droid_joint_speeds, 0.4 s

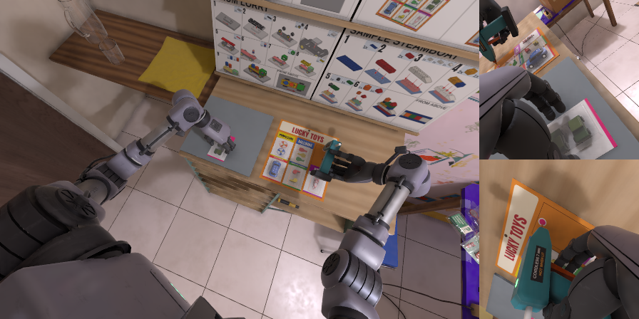R joints 43 -5 56 47 -98 90, 608 -24 107, -15 99 -5, 7 -3 -100, 46, tips 14 27 124, 24 87 125, 5 88 126, -14 81 122, -35 81 110. L joints -2 35 112 68 -86 -56, 399 314 31, 0 -1 -100, -30 95 -1, 54, tips 15 -13 124, 24 -81 125, 5 -81 126, -11 -41 66, -27 -38 59. Torso joints 457. Base. Camera 202 37 744, 27 24 -93, 66 -75 0

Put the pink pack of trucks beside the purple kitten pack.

[0.00, 0.00, 0.00, 0.00, 0.00, 0.00, 0.58, 0.001, 0.010, -0.001, 0.000, -0.006, 0.000, 0.000, 0.000, 0.000, 0.000, 0.000, 0.000, 0.000, 0.000, 0.000, 0.00, -0.01, 0.00, -0.01, 0.00, -0.01, 0.49, 0.000, -0.009, 0.000, 0.001, 0.010, 0.000, 0.000, 0.009, 0.000, 0.000, 0.000, 0.000, 0.000, 0.000, 0.000, 0.000, 0.000, 0.000, 0.000]
